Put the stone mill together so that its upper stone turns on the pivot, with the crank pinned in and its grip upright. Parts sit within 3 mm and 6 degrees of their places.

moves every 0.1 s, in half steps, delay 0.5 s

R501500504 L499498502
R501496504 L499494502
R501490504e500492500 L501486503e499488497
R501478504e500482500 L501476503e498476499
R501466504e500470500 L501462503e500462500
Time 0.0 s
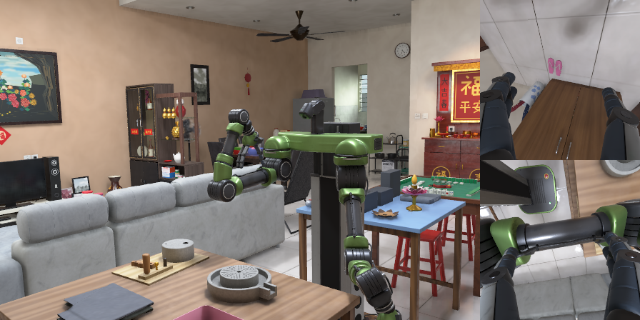C507 R510563758500600500424500435126t500425646i512574647m488574647e475588727 L605686545497588452575533556126t500575645i512426647m488426647e606646646

R501454504e500458500 L501452503e498454499
R499444502e500446500 L501442503e499448497
R499436502e498440499 L499434502e499446497
R501440503e500444500 L499438502e499446497
R501446504e500448500 L499442502e499448497
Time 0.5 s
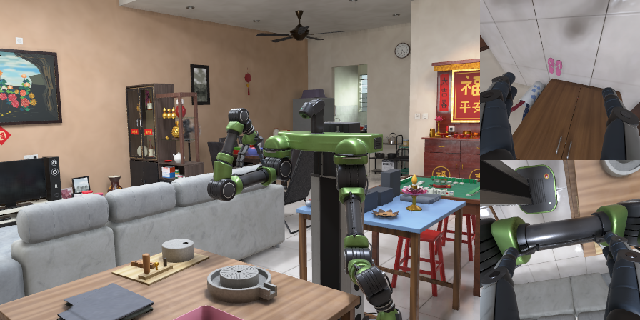C507 R510561758500600500424500435126t500425646i512574647m488574647e475584727 L605684545497588452576533556126t500575645i512426647m488426647e606643646

R501452504e500456500 L501450503e498450499
R501450504e500454500 L501448503e498450499
R501452504e500456500 L501450503e498450499
R501452504e500456500 L499450504e498450499
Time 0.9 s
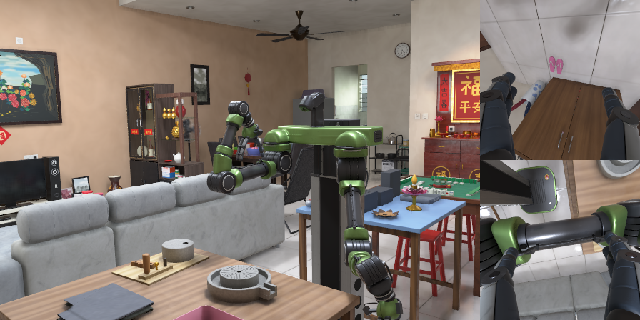C507 R510551758500600500424500435126t500425646i512574647m488574647e475574727 L605674545497588452576533556126t500575645i512426647m488426647e606634646

R499454504e500458500 L499452504e498450499
R499450504e500454500 L499448502e498448499
R499452504e500456500 L501448503e499448497
R501450504e500452500 L501446503e499448497
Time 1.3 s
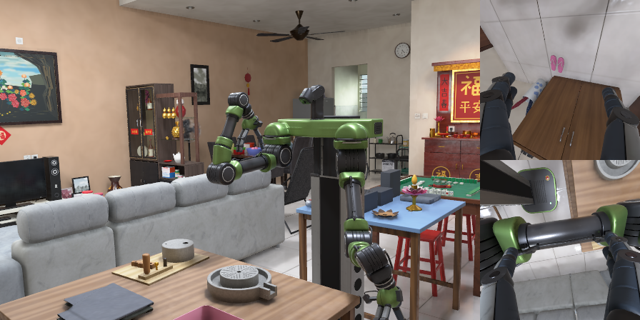C507 R510542758500600500424500435126t500425646i512574647m488574647e475565727 L605665545497588452576533556126t500575645i512426647m488426647e606626646

R501452503e500456500 L501448503e498448499
R501450503e500454500 L501448503e498448499
R501450504e500454500 L499448502e498448499
R501450504e500454500 L499450502e498448499
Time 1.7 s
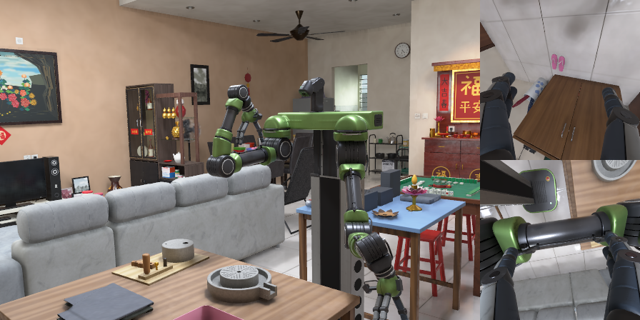C507 R510533758500600500424500435126t500425646i512574647m488574647e475557727 L605657545497588452576533556126t500575645i512426647m488426647e606617646

R501450504e500454500 L499448504e498448499
R501448504e500452500 L501446504e498448499
R501450504e500454500 L501446504e498448499
R501450504e500454500 L501448503e499448497
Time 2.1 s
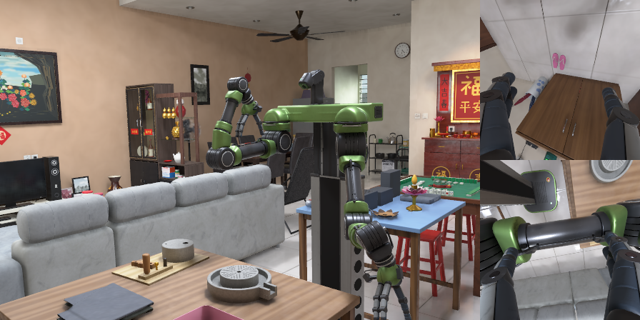C507 R510525758500600500424500435126t500425646i512574647m488574647e475548727 L605648545497588452576533556126t500575645i512426647m488426647e606608646

R501454504e500458500 L501452503e499448497
R501462504e501468503 L499460502e498450499
R501474504 L499472502e498462499
hold
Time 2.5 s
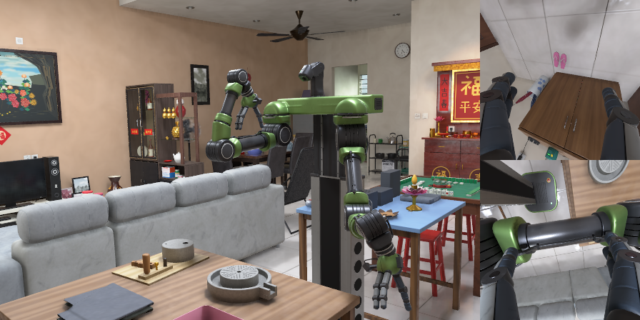C507 R510516758500600500424500435126t500425646i512574647m488574647e475539727 L605639545497588452576533556126t500575645i512426647m488426647e606600646

hold
hold
hold
hold
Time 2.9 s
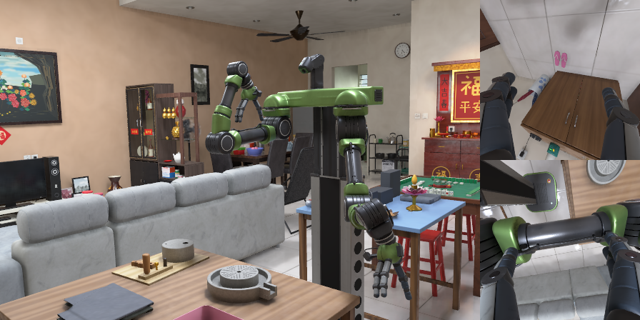C507 R510508758500600500424500435126t500425646i512574647m488574647e475533727 L605632545497588452575533557126t500575645i512426647m488426647e606591646

R501498503t500501500i500499500m500499500
R507496498498504493500t500509500i500491500m500491500
R514492490498508487500t500512500i500488500m500488500 L501496504
R523484474494518473500t500511499i500489499m500489499
R529476457492526460500t500510499i500490499m500490499
R528468434488536446500t500511500i500489500m500489500
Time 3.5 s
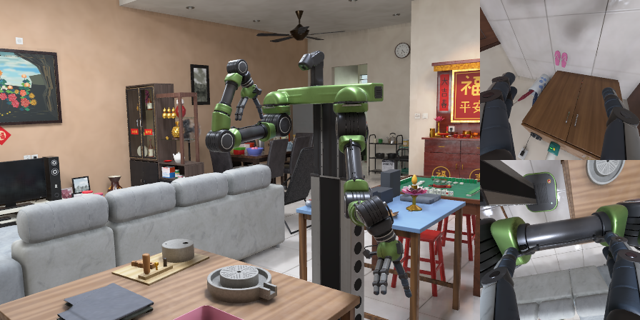C507 R510508758500600500424500435126t500425646i512573647m488573647e475532727 L605631545497588452575533556126t500575645i512426647m488426647e606591646

R521464416487542439500t500512500i500488500m500488500
R505466401483548436500t500512500i500488500m500488500
R488470389483550437500t500512500i500488500m500488500
R466482379484552440500t500512500i500488500m500488500
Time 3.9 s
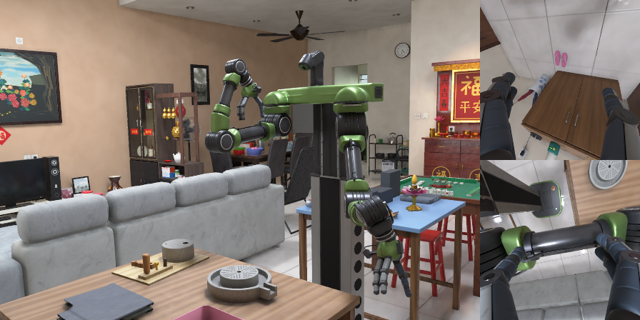C507 R514505753514599497419510442102t500439645i512559647m488559647e474534729 L605631545497588452575533556126t500575645i512426647m488426647e606591646

R450492376485552444500t500512500i500488500m500488500
R435508377487552451500t500512500i500488500m500488500
R426518381489552458500t500503500i500498500m500498500
R419532389493550464500t500511498i500492499m500492499
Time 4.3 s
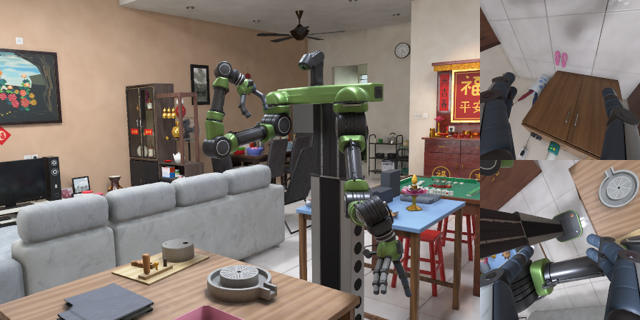C507 R516499736546587482415537463073t500454645i512544647m488544647e470543736 L605631545497588452576533556126t500575645i512426647m488426647e606591646

R412542395496550467500t500502500i500499500m500499500
R408554402501548473500t500510498i500492499m500492499
R406564410502546475500t500500501i500498501m500498501
R405574418504544480500t500506499i500495499m500495499
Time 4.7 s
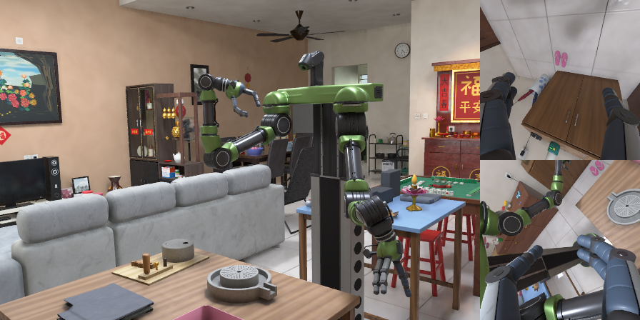C507 R507499713561568460422560484048t500467646i512532647m488532647e471556742 L605631545497588452576533556126t500575645i512426647m488426647e606591646

R404580426506544483500t500497501i500501500m500501500
R406586435509544486500i500501500m500501500
R405592443511542487500
R406598452514542490500
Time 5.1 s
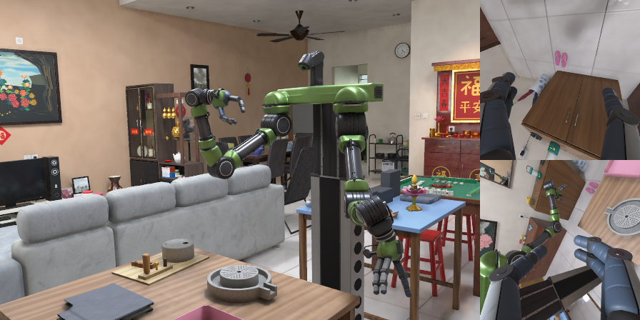C507 R491507695558557443433574505036t500474644i512527646m488527646e475567747 L605631545497588452575533556126t500575645i512426647m488426647e606591646

R408604459516540490500
R410608466517538493500
R413612471518538496500
R414614480520536496500
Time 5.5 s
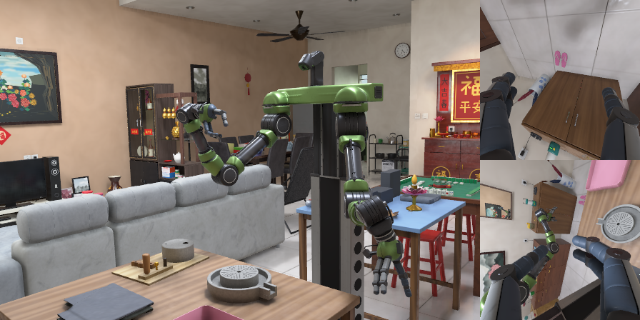C507 R474522682548555432444579525038t500472645i512527646m488527646e479576751 L605631545497588452576533556126t500575645i512426647m488426647e606591646

R418618488522536497500
R420620495524534497500
R424622500525532500500
R426624507527530501500
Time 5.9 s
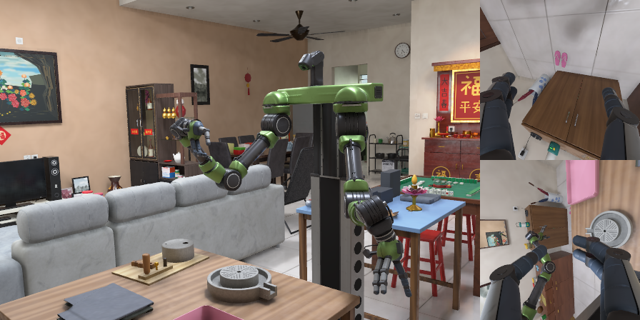C507 R458541674535560428456578544039t500471645i512527646m488527646e483582754 L605631545497588452576533556126t500575645i512426647m488426647e606591646

R430624513529528501500
R434626520529528501500
R437626525531526502500
R441628533533524502500
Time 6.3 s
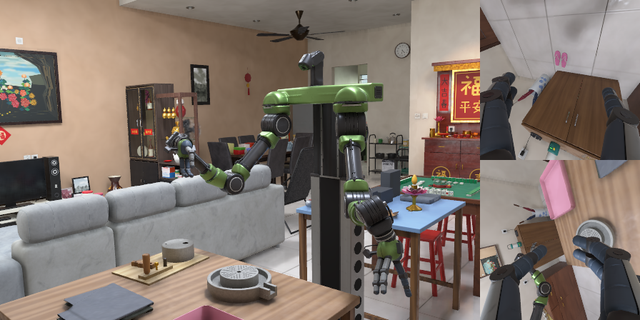C507 R443562672522569431469572562039t500471645i512527646m488527646e486586757 L605631545497588452576533556126t500575645i512426647m488426647e606591646

R445628539535522503500
R450628544535520503500
R452628549537518504500
R457626555537516502500
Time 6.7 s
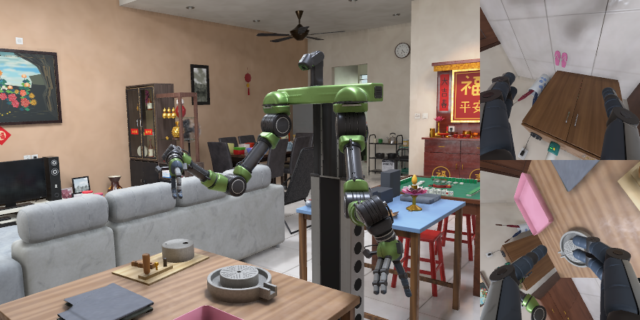C507 R431585675511581442480559578039t500471645i512527646m488527646e488589760 L605631545497588452576533556126t500575645i512426647m488426647e606591646

R461624561539514502500
R465622567539512502500
R469620570539510502500
R475610570537506502500
